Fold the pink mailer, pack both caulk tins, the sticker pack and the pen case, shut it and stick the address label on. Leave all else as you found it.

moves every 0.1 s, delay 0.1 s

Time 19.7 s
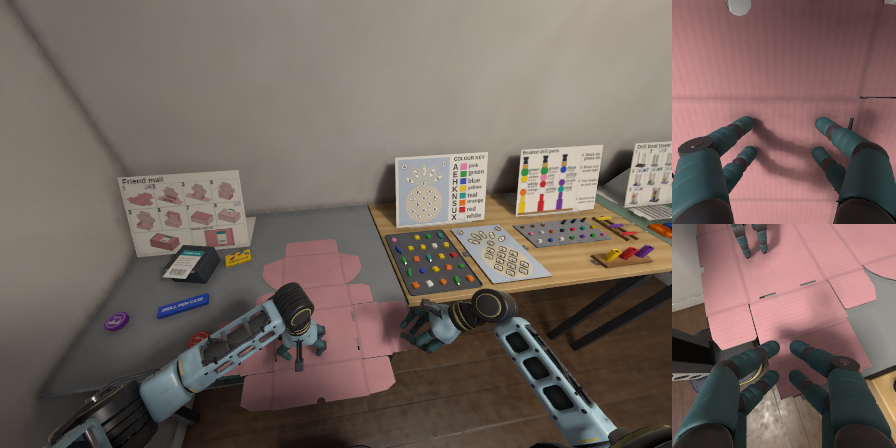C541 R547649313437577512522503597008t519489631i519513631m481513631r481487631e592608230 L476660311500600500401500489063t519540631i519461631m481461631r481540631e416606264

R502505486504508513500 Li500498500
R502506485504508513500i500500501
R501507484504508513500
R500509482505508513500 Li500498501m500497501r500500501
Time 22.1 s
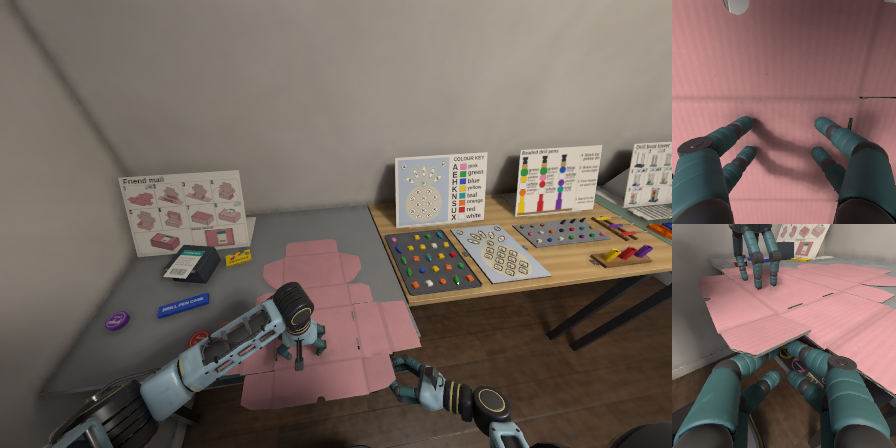C541 R532665298420541543547500588005t519489631i519511631m481511631r481489631e567609205 L475660312500600500401500489063t519539631i519460631m481460631r481539631e416606265

R482464503491493481500
R474471503492486480500 Li500495501r500503501
R469478502492481478500t500499500
R468487502493477476500
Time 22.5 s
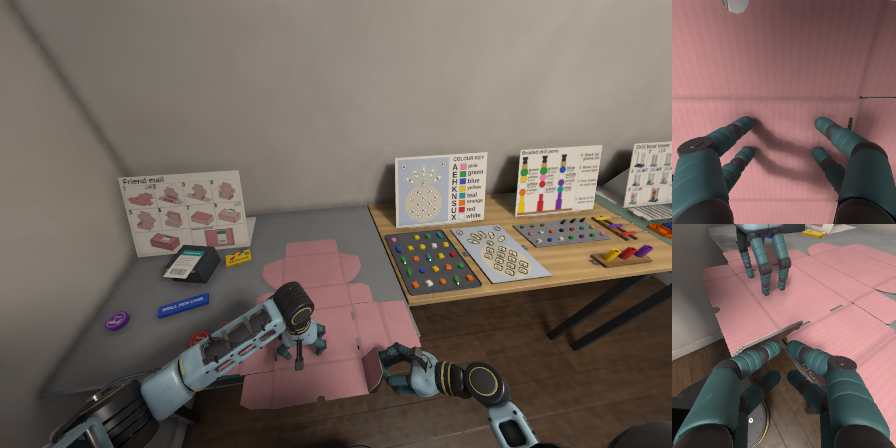C541 R525654299428563530538499593004t518490631i519511631m481511631r481489631e574610209 L475660312500600500401500489063t519540631i519461631m481458631r481540631e416606265

R468494502494476473500 Lt500502500m500498501
R471500502495477471500
R473504502496479468500e490519564 Lm500501501
R476508502498480467500e481516562 Lt500501500i500498500m500499500r500500501
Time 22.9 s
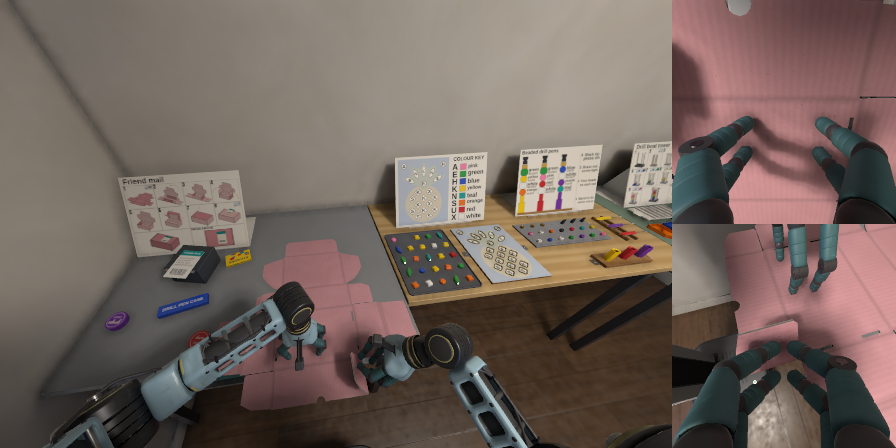C541 R515652298447584507511499599005t518489631i519511631m481511631r481489631e576617229 L476660312500600500401500489063t519540631i519461631m481456631r481540631e416606264

R478511502500482466500 Lt500496500i500505500m500506500r500493500
R481514502501487469500 Lt500492499i500511499m500512499r500488499
R485515501502492474500
R490512500501496483500 Li500510499r500489499
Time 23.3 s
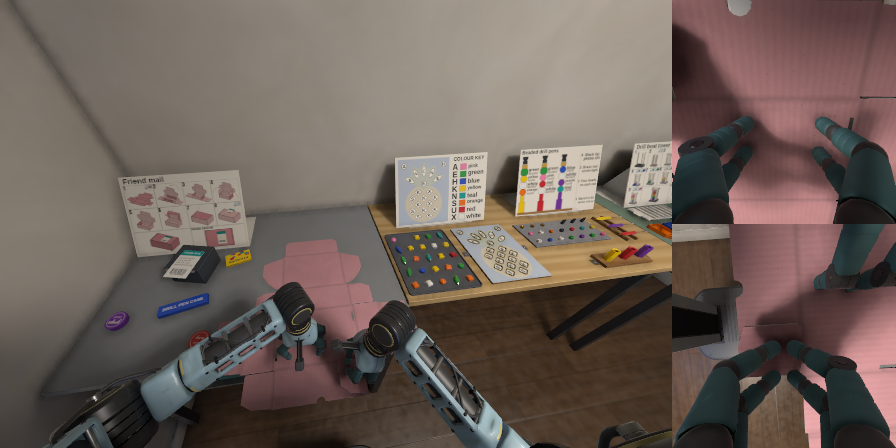C541 R509657298483598499491500600005t518489631i519510631m481511631r481489631e568620246 L476660311500600500401500489060t519538631i519461631m481459631r481540631e416606264

Ri500501500 Lt500498500i500506500m500508500r500492500
Lt500501500i500503500m500505500r500495500
R499503500500500500500 Lt500502501i500500501m500503501r500497501
Ri500503502 Lt500502501i500499501m500502501
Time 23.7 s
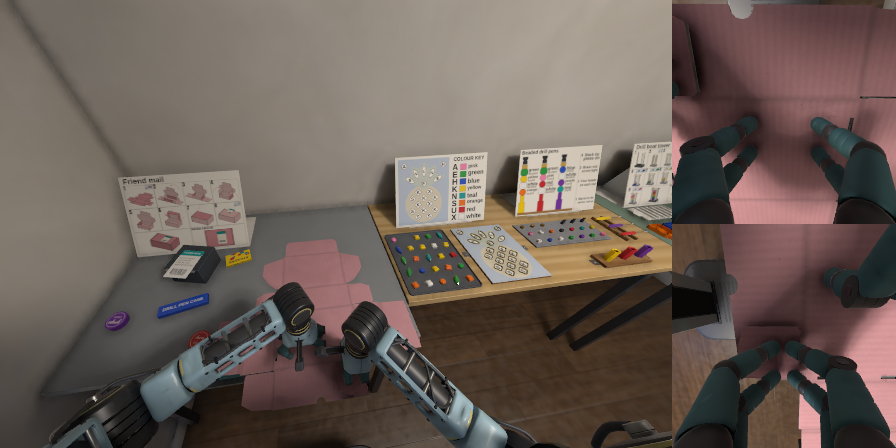C541 R507658299493600500489500599004t518489631i519509630m481511631r481489631e565620249 L476660312500600500401500489054t519535630i519465630m481462631r481539631e416606264

Ri500504502 Lt500502501i500498501m500501501r500498501
Lt500503500m500500501r500498500
Ri500505503 Li500497500r500499500
R503498499498500506500 Lm500499500
R512489500497500517500i500506503
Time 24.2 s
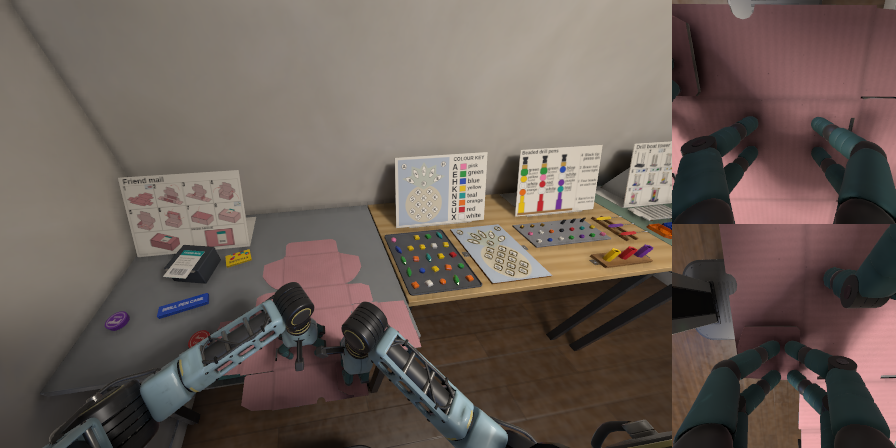C541 R507658299492600500489499599004t518489631i519509630m481511631r481489631e566620248 L476660312500600501401500489054t519536630i519465630m481463631r481539631e416606264

R524482501495500527500 Li500496501
R535480504495500533500 Lt500504501
R543483510496500534500 Lr500500501
R550487519497500533500i500499500
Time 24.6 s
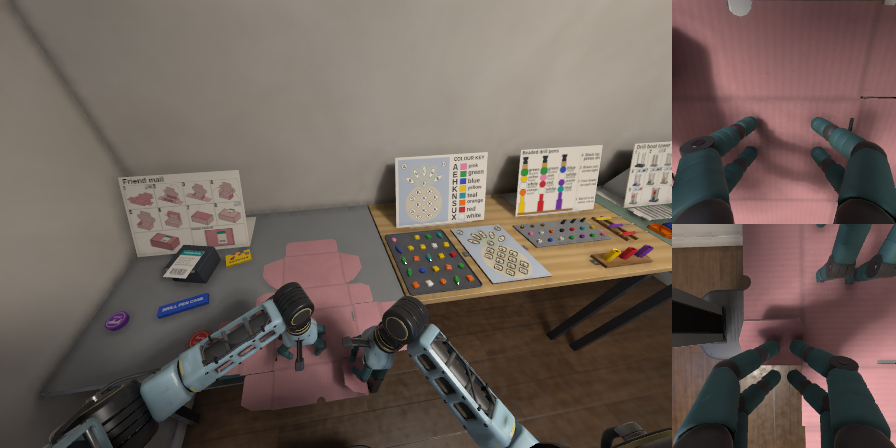C541 R516652299459591494489501599009t518489631i519514632m481511631r481489631e577617238 L476660312500600500401500489054t519536630i519465630m481462631r481539631e416606264

R548491534498500528500i500497499
R539495550498501521500
R528498563499501515500
R521500569499501510500i500499499
